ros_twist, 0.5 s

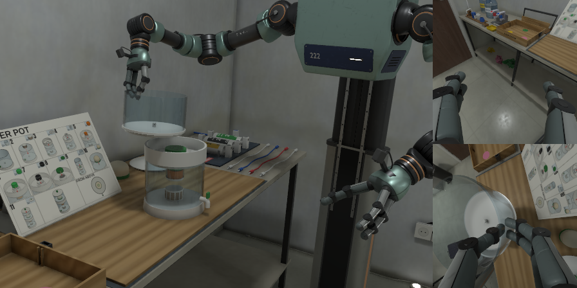R 510 -472 368, 32 33 -89, 7 -94 -33, 0, tips 0 -7 145, 12 7 146, -12 8 146. L 558 291 236, 72 -44 -54, -54 -84 -3, 126, tips 0 75 145, 12 -74 147, -12 -74 147. Base. Camera 1354 651 597, -71 -65 -27, -68 73 5

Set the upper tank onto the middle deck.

right_twist: {linear: {x: 0.007, y: 0.002, z: -0.001}, angular: {x: 0.00, y: 0.01, z: 0.00}}
right_gripper: {position: 0.000}
right_thumb: {thumb_x: 0.000, thumb_y: 0.000, thumb_z: 0.000}
right_index: {index_x: 0.000, index_y: 0.000, index_z: 0.000}
right_middle: {middle_x: 0.000, middle_y: 0.000, middle_z: 0.000}
left_twist: {linear: {x: 0.004, y: 0.002, z: -0.003}, angular: {x: 0.00, y: 0.01, z: 0.00}}
left_gripper: {position: 0.126}
left_thumb: {thumb_x: 0.000, thumb_y: 0.000, thumb_z: 0.000}
left_index: {index_x: 0.000, index_y: 0.000, index_z: 0.000}
left_middle: {middle_x: 0.000, middle_y: 0.000, middle_z: 0.000}
cmd_vel: {linear: {x: 0.007, y: 0.002}, angular: {z: 0.001}}
